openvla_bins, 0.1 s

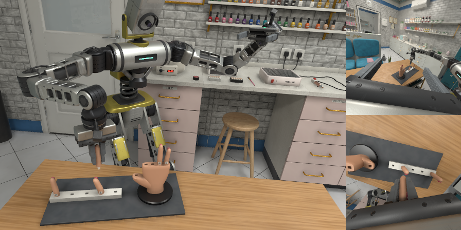R -234 137 790, -6 89 45, -83 21 -52, 17. L 319 -308 1002, -65 37 -67, -76 -27 59, 110. Base. Camera 651, 6 -89 -45

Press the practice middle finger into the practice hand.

141 124 128 126 161 145 0 128 128 128 128 128 128 255 128 128 128
